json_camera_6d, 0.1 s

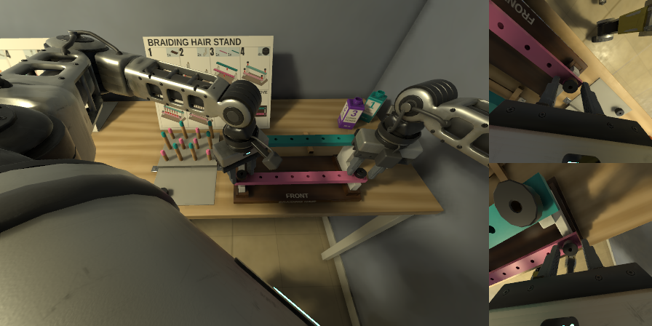R 303 23 478, 0 61 79, 98 17 -13, 42. L -7 29 475, 0 61 80, -86 41 -31, 42. Base. Head 37 53. Camera 491, 0 -61 -79
{"right": {"position": [0.303, 0.023, 0.478], "rotation": [0.212, -0.776, 0.595, 0.977, 0.168, -0.128], "gripper": 0.042}, "left": {"position": [-0.007, 0.029, 0.475], "rotation": [0.514, 0.682, -0.520, -0.858, 0.409, -0.311], "gripper": 0.042}, "base": [0.000, 0.000, 0.000], "head": [0.645, 0.918]}

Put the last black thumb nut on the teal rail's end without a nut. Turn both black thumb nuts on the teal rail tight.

{"right": {"position": [0.303, 0.015, 0.468], "rotation": [0.212, -0.775, 0.595, 0.977, 0.169, -0.129], "gripper": 0.042}, "left": {"position": [-0.008, 0.022, 0.466], "rotation": [0.529, 0.675, -0.515, -0.849, 0.421, -0.320], "gripper": 0.042}, "base": [0.000, 0.000, 0.000], "head": [0.645, 0.918]}
